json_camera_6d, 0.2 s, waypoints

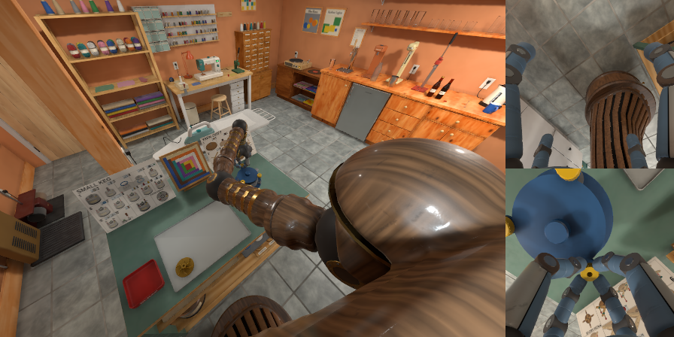R -69 -26 1109, 0 70 71, -62 -56 55, 21, tips 0 -20 179, 20 -1 178, 0 20 178, -20 1 179. L -465 929 386, -1 70 72, -76 -47 45, 195, tips 0 110 179, 110 0 179, 0 -110 179, -110 0 179. Base. Head -36 46. Camera 1791, 0 -70 -72
{"right": {"position": [-0.069, -0.026, 1.109], "rotation": [-0.783, 0.446, -0.434, -0.622, -0.558, 0.549], "gripper": 0.021, "thumb": [0.000, -0.020, 0.179], "index": [0.020, -0.001, 0.178], "middle": [0.000, 0.020, 0.178], "ring": [-0.020, 0.001, 0.179]}, "left": {"position": [-0.465, 0.929, 0.386], "rotation": [-0.655, 0.541, -0.528, -0.756, -0.473, 0.452], "gripper": 0.195, "thumb": [0.000, 0.110, 0.179], "index": [0.110, 0.000, 0.179], "middle": [0.000, -0.110, 0.179], "ring": [-0.110, 0.000, 0.179]}, "base": [0.000, 0.000, 0.000], "head": [-0.629, 0.800]}

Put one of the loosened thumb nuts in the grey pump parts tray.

{"right": {"position": [-0.069, -0.027, 1.108], "rotation": [-0.447, 0.640, -0.625, -0.895, -0.319, 0.313], "gripper": 0.006, "thumb": [0.000, -0.010, 0.174], "index": [0.006, -0.002, 0.171], "middle": [0.001, 0.007, 0.171], "ring": [-0.006, 0.002, 0.171]}, "left": {"position": [-0.465, 0.929, 0.386], "rotation": [-0.655, 0.541, -0.528, -0.756, -0.473, 0.452], "gripper": 0.195, "thumb": [0.000, 0.110, 0.179], "index": [0.110, 0.000, 0.179], "middle": [0.000, -0.110, 0.179], "ring": [-0.110, 0.000, 0.179]}, "base": [0.000, 0.000, 0.000], "head": [-0.629, 0.800]}
